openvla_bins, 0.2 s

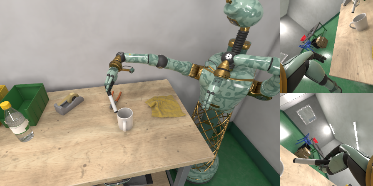R -147 -15 757, -28 96 3, -12 -1 -99, 6, tips 14 27 104, 13 54 105, 5 37 56. L 308 37 735, 0 79 62, 55 -52 66, 81, tips 13 10 103, 18 -89 104, 3 -89 105. Camera 1495, 1 -79 -62

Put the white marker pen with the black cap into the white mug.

135 125 126 135 102 133 0 128 128 128 128 128 128 128 128 128 128 128 128 128 128 128 255 128 128 128 128 128 128 128 128 128
